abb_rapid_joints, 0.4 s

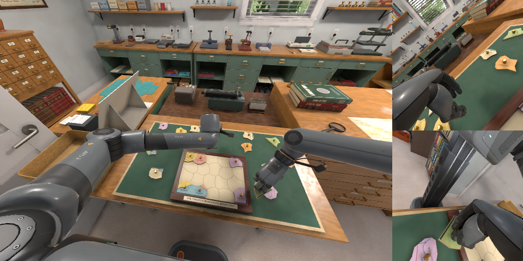R joints 73 85 -89 122 127 -66 -97, 382 -219 911, 0 0 -100, -67 74 0, 2, tips 17 36 123, 24 55 124, 6 54 124, -14 43 56. L joints 60 35 -74 97 31 -66 74, 618 -19 910, 2 -2 -100, -98 17 -2, 27, tips 17 -25 123, 25 -68 125, 6 -69 125, -13 -41 66. Torso joints 684. Base. Camera 131 13 1441, 70 11 -71, 15 -99 0
T_ROB_R: MoveAbsJ [73.1,84.5,-89.3,121.9,127.3,-65.5,-96.5], vmax, fine, tool0;
T_ROB_R: g_MoveTo 2.1;
T_ROB_R: Set_thumb [17.2,35.9,122.9];
T_ROB_R: Set_index [24.2,54.8,124.0];
T_ROB_R: Set_middle [5.6,54.3,124.1];
T_ROB_R: Set_ring [-13.5,42.7,56.3];
T_ROB_L: MoveAbsJ [60.1,35.4,-74.4,96.6,30.6,-66.0,73.6], vmax, fine, tool0;
T_ROB_L: g_MoveTo 27.2;
T_ROB_L: Set_thumb [17.0,-25.0,123.4];
T_ROB_L: Set_index [25.4,-68.3,124.9];
T_ROB_L: Set_middle [5.6,-69.1,124.7];
T_ROB_L: Set_ring [-13.1,-40.5,66.4];
Set_torso [683.8];
Set_base [0.0,0.0,0.0];

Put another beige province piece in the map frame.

T_ROB_R: MoveAbsJ [78.2,59.6,-88.3,104.0,122.4,-85.3,-116.7], vmax, fine, tool0;
T_ROB_R: g_MoveTo 0.0;
T_ROB_R: Set_thumb [18.0,45.8,119.5];
T_ROB_R: Set_index [24.2,50.8,122.5];
T_ROB_R: Set_middle [5.6,49.5,121.7];
T_ROB_R: Set_ring [-13.4,42.7,56.2];
T_ROB_L: MoveAbsJ [62.2,32.3,-71.2,78.3,32.7,-72.8,84.5], vmax, fine, tool0;
T_ROB_L: g_MoveTo 27.4;
T_ROB_L: Set_thumb [16.8,-24.8,124.1];
T_ROB_L: Set_index [25.5,-68.2,124.9];
T_ROB_L: Set_middle [5.6,-69.4,124.2];
T_ROB_L: Set_ring [-13.3,-40.5,66.6];
